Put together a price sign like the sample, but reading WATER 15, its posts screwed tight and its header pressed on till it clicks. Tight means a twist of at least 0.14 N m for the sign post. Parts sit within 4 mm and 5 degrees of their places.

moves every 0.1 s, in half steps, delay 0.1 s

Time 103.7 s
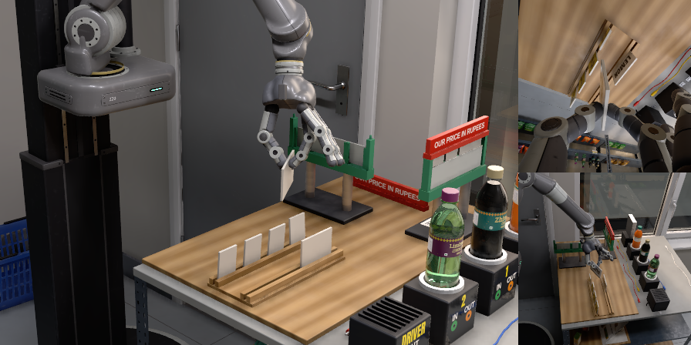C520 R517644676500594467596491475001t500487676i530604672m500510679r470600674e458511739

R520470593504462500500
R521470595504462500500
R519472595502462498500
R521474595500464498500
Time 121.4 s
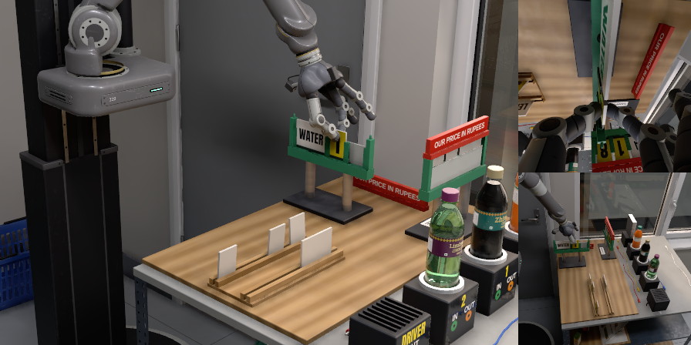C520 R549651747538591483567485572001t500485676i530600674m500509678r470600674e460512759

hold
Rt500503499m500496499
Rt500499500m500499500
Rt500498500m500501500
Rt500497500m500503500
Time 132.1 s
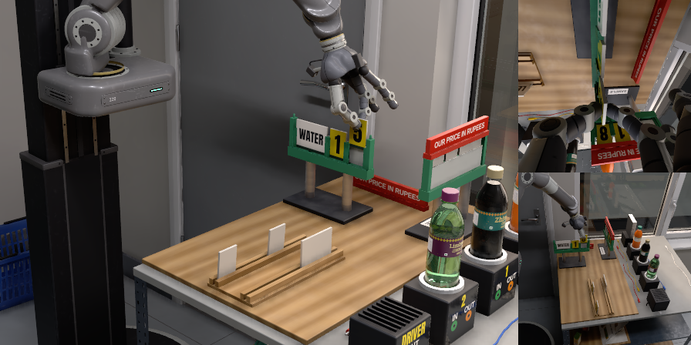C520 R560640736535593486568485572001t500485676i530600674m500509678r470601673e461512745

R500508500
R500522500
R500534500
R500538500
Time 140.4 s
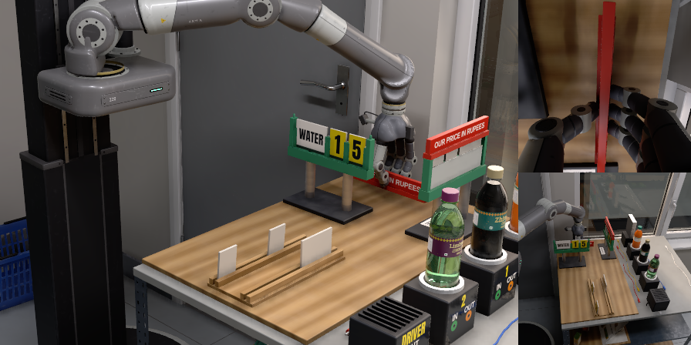C520 R587689770501600500574500567007t500482676i530512678m500512678r470512678e500574755

R500476498
R500490500
hold
hold
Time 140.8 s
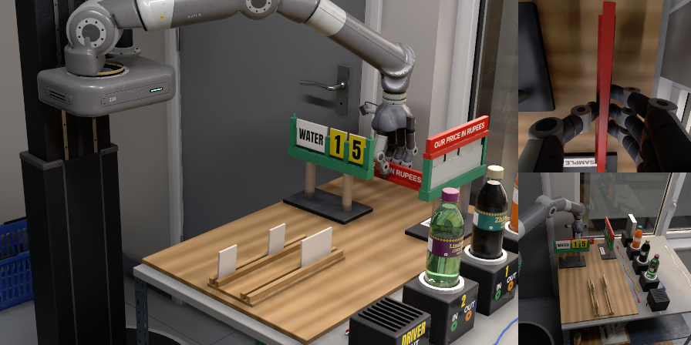C520 R587684770500600500574500567007t500482676i530512678m500512678r470512678e499571755

hold
hold
R496478496
R487456493
R477438490500498500500
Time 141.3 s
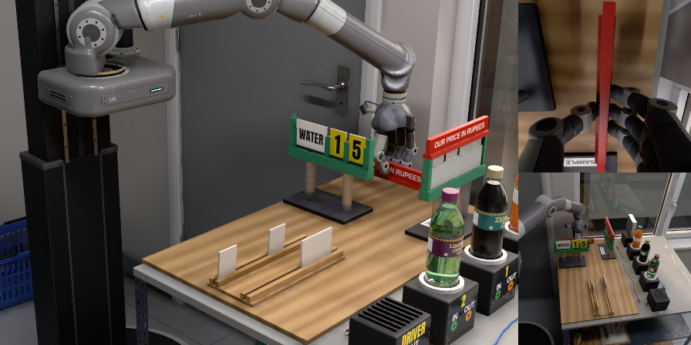C520 R586682770500600500574500567007t500482676i530512678m500512678r470512678e499569755

R467432485502498500500
R458424480502498500500
R450418474502498500500
R445416471502498500500
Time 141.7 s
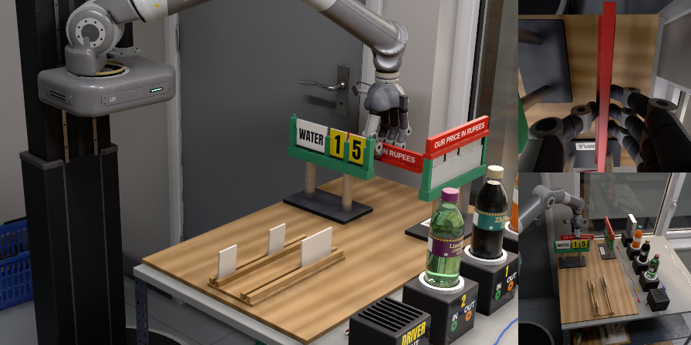C520 R580668767501600501573499568007t500482676i530512678m500512678r470512678e493551751

R441420471502496500500
R439422471
R439424469502498502500
R437428469502498502500
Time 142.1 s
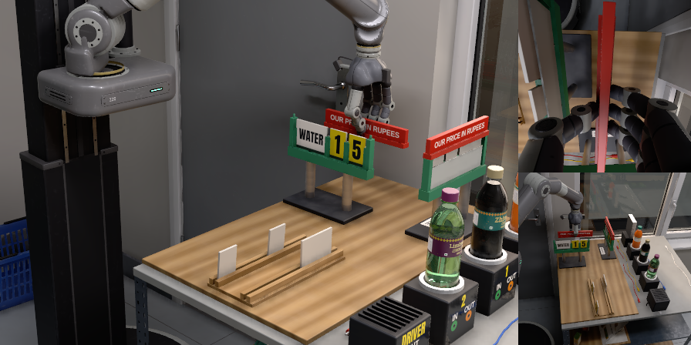C520 R567650760503600502571496570007t500482676i530512678m500512678r470512678e480531745

R437434469502498500500
R439444471502498500500
R443460473
R458490478502498502500
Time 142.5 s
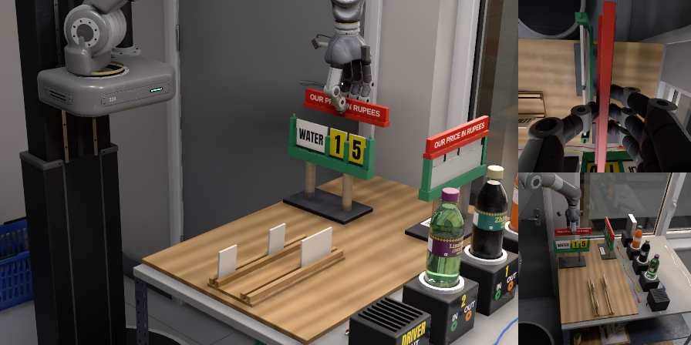C520 R553635754504600504570494571007t500482676i530512678m500512678r470512678e465516741

R472516484
R485528491
R496526498
R498514500
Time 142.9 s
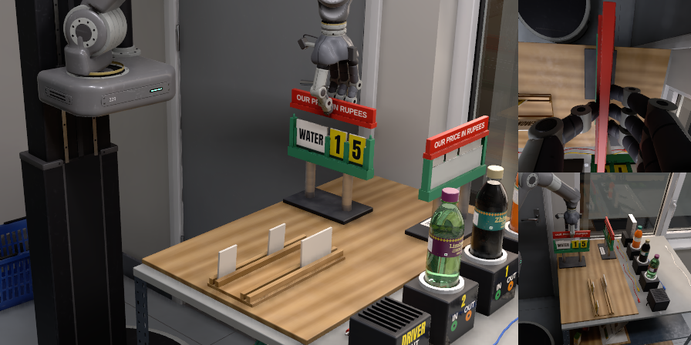C520 R546637750504600505569494572007t500482676i530512678m500512678r470512678e461513739

R500504500
hold
hold
R500500500
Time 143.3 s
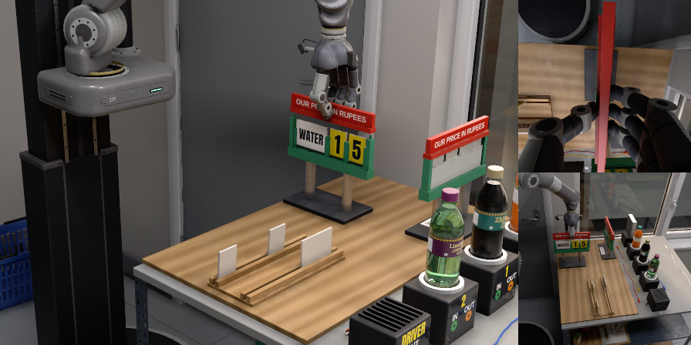C520 R546639750503600505570494572007t500482676i530512678m500512678r470512678e462514739

R498504500
R498510500
R498514500
R500514500
R500512500
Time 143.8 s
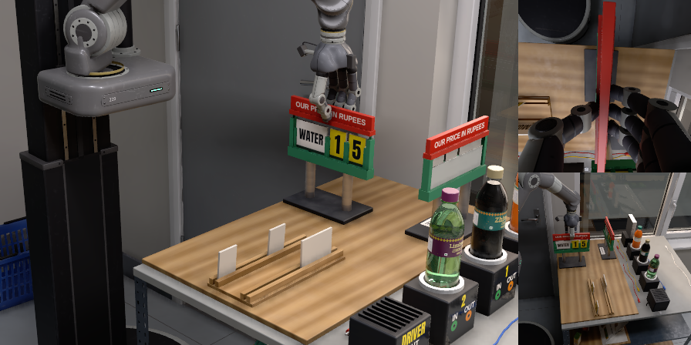C520 R546641751503600505570494572007t500482676i530512678m500512678r470512678e463515738

R500508500
hold
Ri500493497r500495498
hold
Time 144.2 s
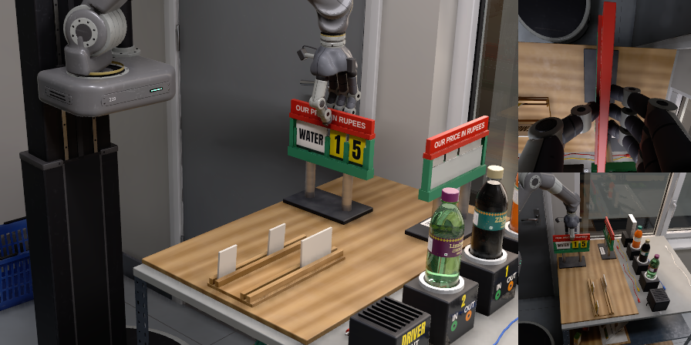C520 R546643750503600505570494572007t500482675i530512678m500512678r470512678e464516738

hold
R500506500
R500512500500498500500
R500516500
R500522500
R498528500i500495498
R498532500
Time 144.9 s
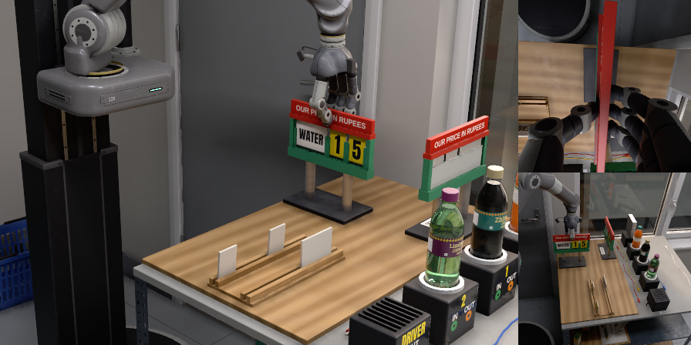C520 R546643751504600505569494572007t500482675i530512677m500512677r470512677e465516738

R498538500
R498542500
hold
hold
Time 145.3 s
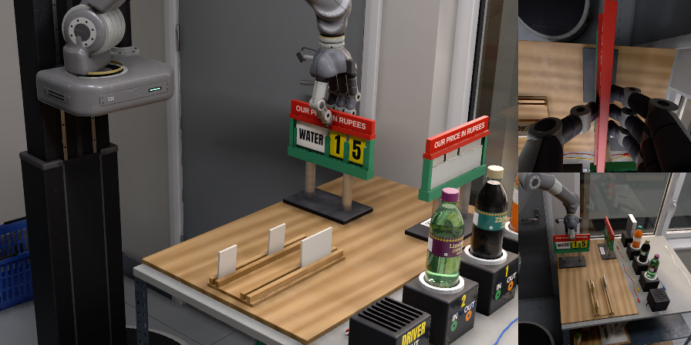C520 R546644751505600505569493572007t500482675i530512677m500512677r470512676e465516738

R498530500
R498518500
R498506500
R498496500
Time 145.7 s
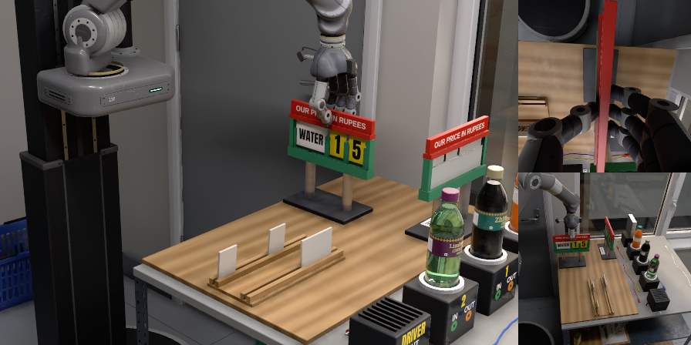C520 R546643751504600505569494572007t500482675i530512677m500512677r470512677e464516738

R498490500
R500488500
R500488500
hold
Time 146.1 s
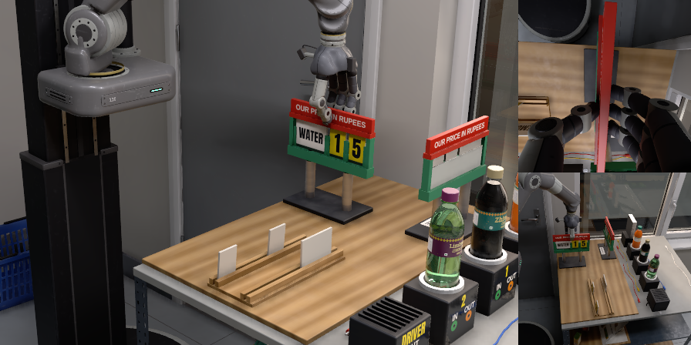C520 R546642751503600505569494572007t500482675i530513678m500512678r470512677e464516738

hold
hold
R500500500
R500504500
R498506498
